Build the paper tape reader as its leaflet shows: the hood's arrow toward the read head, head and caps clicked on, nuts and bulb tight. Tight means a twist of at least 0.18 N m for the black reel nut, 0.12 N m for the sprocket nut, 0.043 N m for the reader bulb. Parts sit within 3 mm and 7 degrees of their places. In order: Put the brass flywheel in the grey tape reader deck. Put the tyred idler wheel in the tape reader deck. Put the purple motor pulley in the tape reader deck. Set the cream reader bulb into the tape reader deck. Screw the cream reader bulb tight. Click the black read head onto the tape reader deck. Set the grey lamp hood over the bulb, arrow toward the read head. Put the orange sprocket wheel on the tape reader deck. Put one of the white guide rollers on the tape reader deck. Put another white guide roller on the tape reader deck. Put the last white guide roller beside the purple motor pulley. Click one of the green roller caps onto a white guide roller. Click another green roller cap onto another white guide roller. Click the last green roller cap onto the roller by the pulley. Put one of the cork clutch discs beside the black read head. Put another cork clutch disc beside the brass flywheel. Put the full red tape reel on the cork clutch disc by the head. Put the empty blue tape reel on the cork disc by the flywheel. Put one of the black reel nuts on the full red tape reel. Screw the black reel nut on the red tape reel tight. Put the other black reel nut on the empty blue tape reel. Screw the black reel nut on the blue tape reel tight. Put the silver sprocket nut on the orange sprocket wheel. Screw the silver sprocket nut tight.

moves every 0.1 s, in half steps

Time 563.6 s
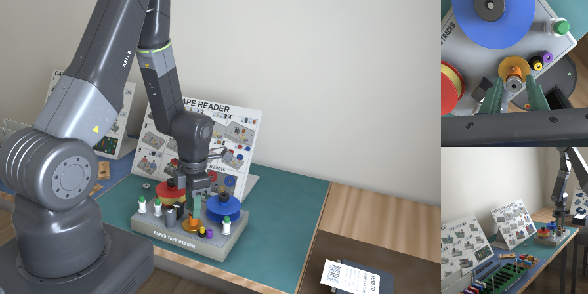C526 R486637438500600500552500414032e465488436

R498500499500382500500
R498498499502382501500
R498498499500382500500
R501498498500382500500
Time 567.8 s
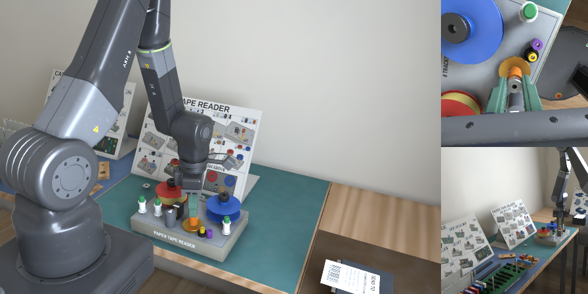C526 R486637438500600500486500401021e465488436

R498500499500612500500
R498500499500612500500
R498500499500612500500
R498500499500612500500
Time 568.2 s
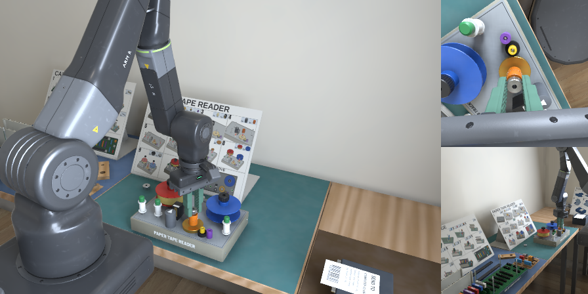C526 R486637438500600500424500435021e465488436

R498500499500612500500
R498500499500612500500
R498500499500604500511
R498500499500566500500
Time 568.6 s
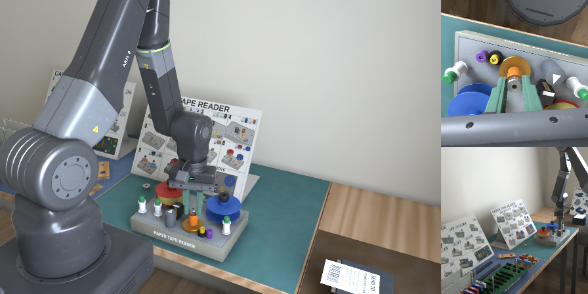C526 R486637438500600500402500521021e465488436

hold
hold
R501500498500492500500
R499500497500456500500
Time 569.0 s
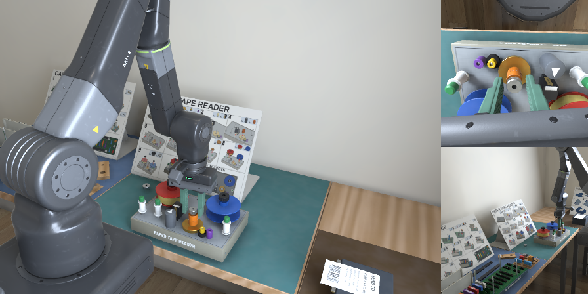C526 R486637438500600500404500529032e465489437

R498498499500414500500
R498498499500394500500
R500500500500390500500
R499500497499390502500
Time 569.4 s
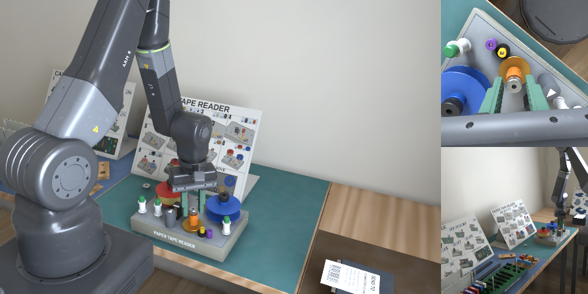C526 R486637438501600500408500460032e465489437

R498498499499390502500
R498498499502390501500
R498500499502390501500
R499500497500390500500
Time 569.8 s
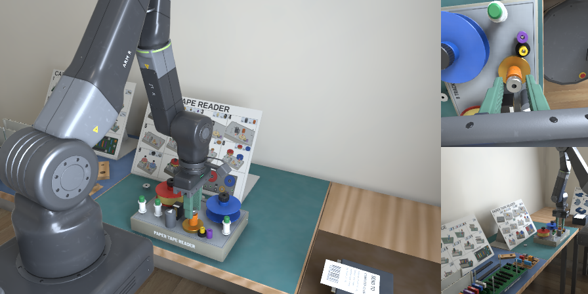C526 R485637438500600500466500406032e465489436

R501498498500390500500
R499498497500390500500
R498500499500390500500
R498500499500390500500
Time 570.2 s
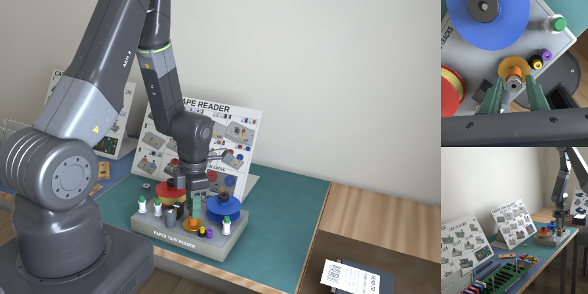C526 R486637438500600500536500407032e465489436

R500498500500390500500
R501498498500390500500
R499500497500390500500
R498500499500392500500
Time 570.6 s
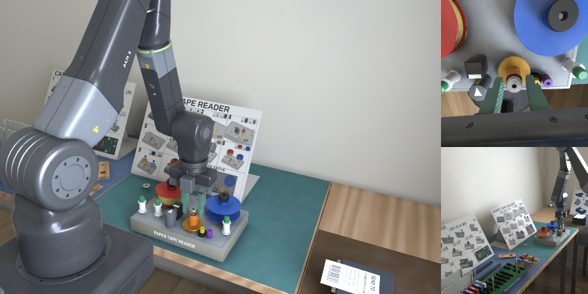C526 R486637438500600500593500463032e465489436

R498498499500392500500
R498498499500390500500
R499500497500390500500
R499500497500390500500
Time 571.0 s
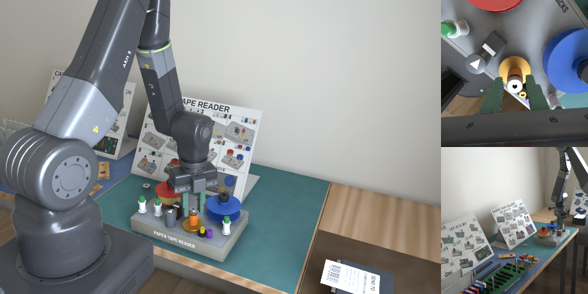C526 R486637438500600499586500551032e465489437

R499500497500396500469
R498498499500424500500
R500498500500456500500
R499498497500480500500
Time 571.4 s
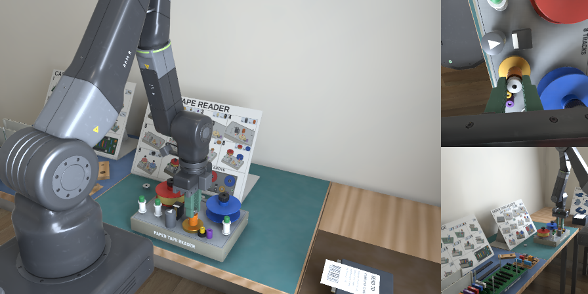C526 R486638438500600499547501588021e465489437

hold
hold
hold
hold
R499498497500544500500
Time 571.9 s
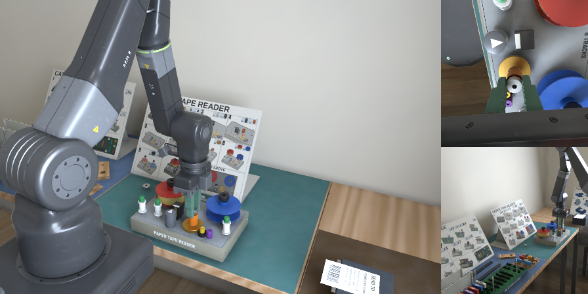C526 R486638438500600500546500589021e465489437

R499498497500588500500
R499498497500606500500
R499498497500602500500
R499498497500578500500
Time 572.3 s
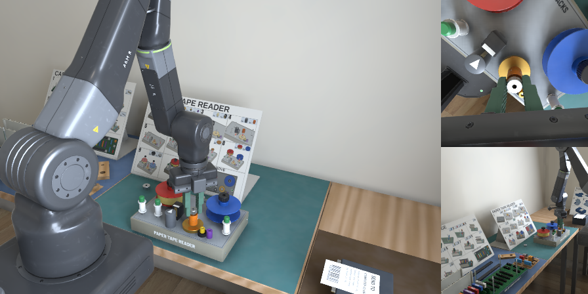C526 R486638438500600500594500535021e465489436

R499498497500552500500
R499498497500538500500
R499498497500534500500
R499498497500534500500
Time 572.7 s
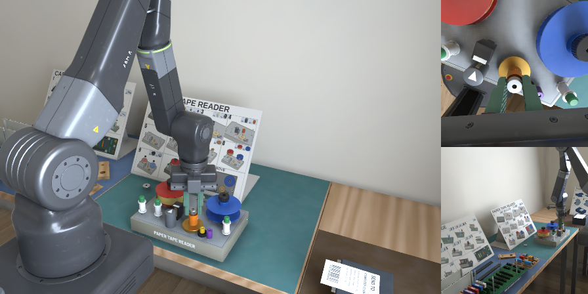C526 R486638438500600500600500507021e465489436

R499498497500540500500
R499498497500564500500
R499500497500586500500
R499500497500574500500
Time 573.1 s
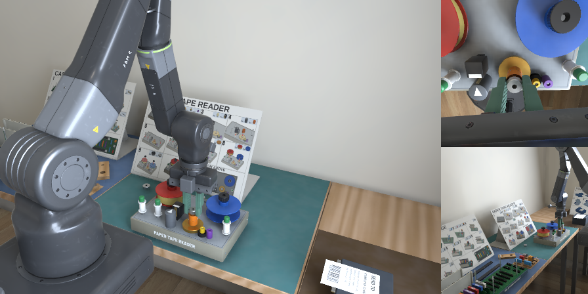C526 R486638438500600500591500458021e465489436

R499500497500550500500
R499500497500538500500
R499500497500536500500
R499500497500536500500
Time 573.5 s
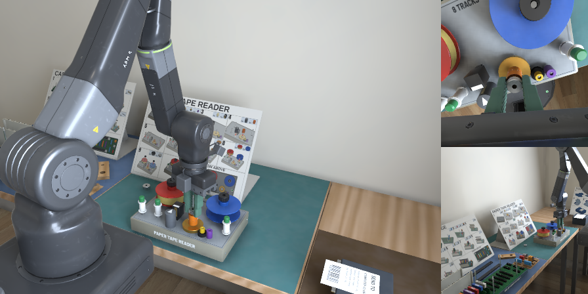C526 R486638438499600500575501433021e466489436

R499500497500534500500
R499500497500528500500
R499500497500520500500
R499498497500518500500
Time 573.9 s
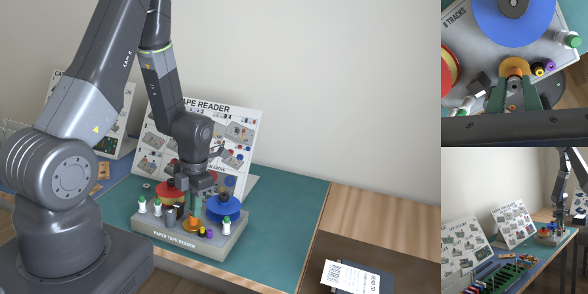C526 R486638438500600500561501420021e466489436

R499498497500518500500
R499498497500518500500
R499498497500518500500
R499498497500518500500
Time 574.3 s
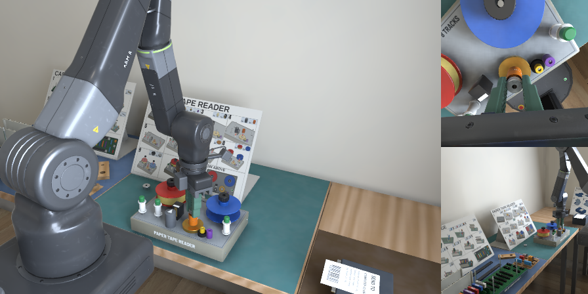C526 R486638438500600500550501413021e465489436

R499498497498518499500
R499498497500518500500
R499500497500518500500
R501500498500520500500
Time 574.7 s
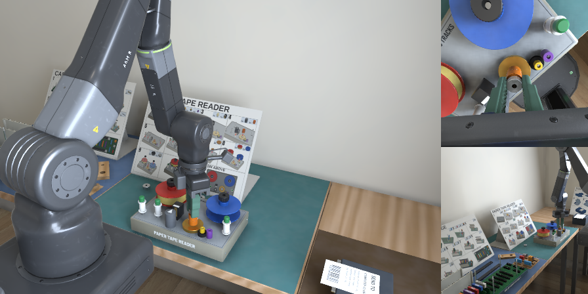C526 R485638438499600500538500407021e465489436

R501498498500522500500
R501498498500532500500
R499500497500544500500
R499498497500496500500
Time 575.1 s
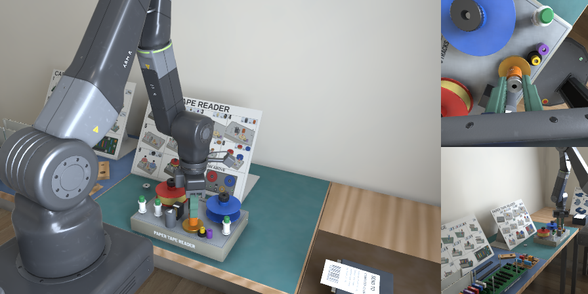C526 R486638438499600500517500401021e466489436

hold
hold
hold
hold
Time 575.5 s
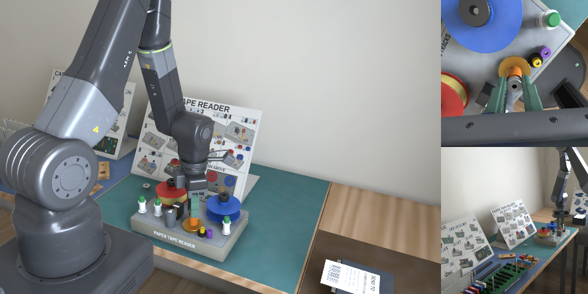C526 R486638438499600500527500404021e465489436

R499498497500522500500
R499498497500544500500
R499498497500556500500
R501498498500554500500
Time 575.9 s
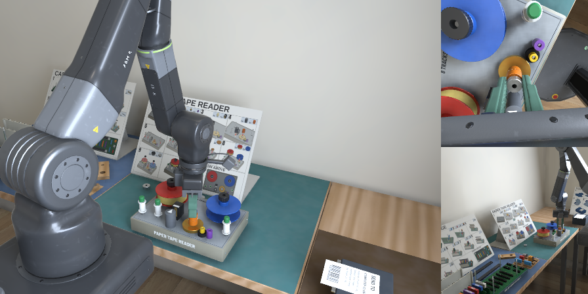C526 R485638438499600500497500400021e465489436

R501498498500536500500
R499498497500514500510
hold
hold
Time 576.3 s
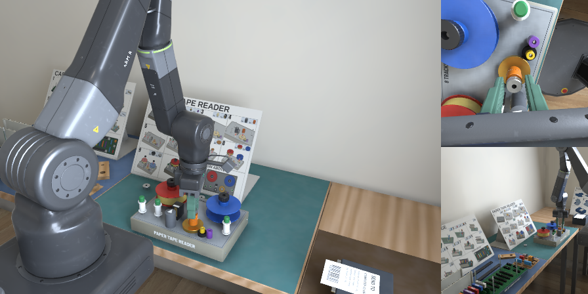C526 R486638438499600500486500401031e466489436

hold
R500496500
R500476500
R498452499
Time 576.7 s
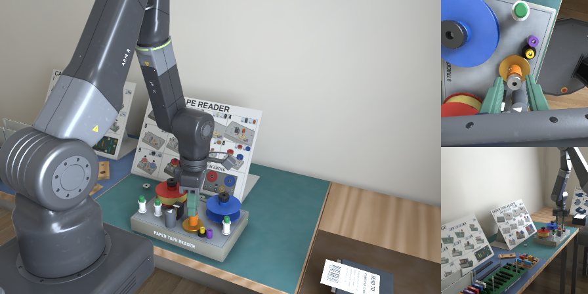C526 R486634438499600500486500401031e464487434

R499424497
R497404497500498500500
R494396489500488500500
R488404476500472500500
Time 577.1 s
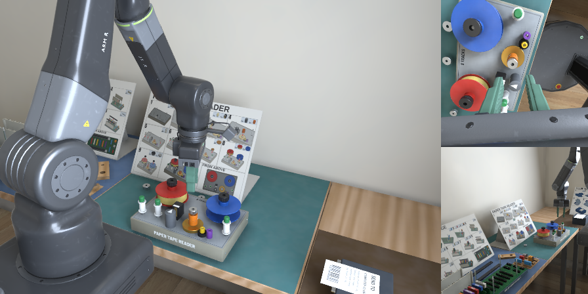C526 R485614436499600500492500400031e453474416

R483426463501450498500
R479452455499436497500
R482476458498446499500
R485492468500466500500
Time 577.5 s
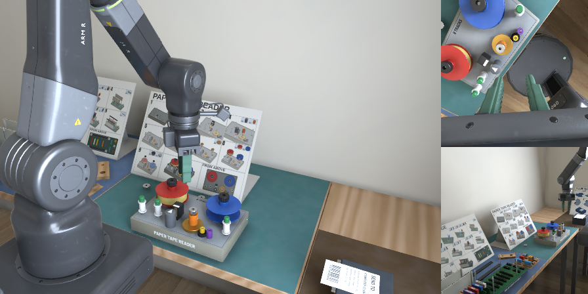C526 R481605428500600500531500405031e443468400

R491498484500484500500
hold
R500500500
hold
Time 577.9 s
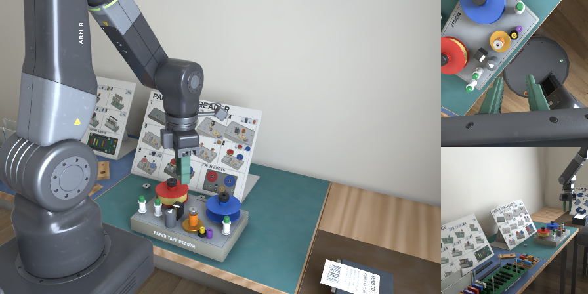C526 R480605427500600500535500406031e442467398

hold
hold
hold
hold
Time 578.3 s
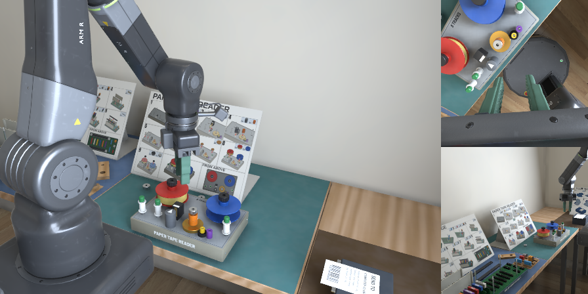C526 R480605427500600500535500406031e442467398

hold
hold
hold
hold
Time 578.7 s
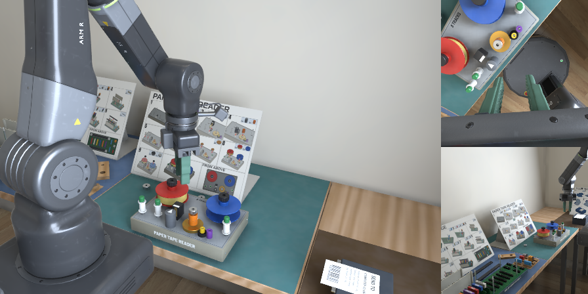C526 R480605427500600500535500406031e442467398

done
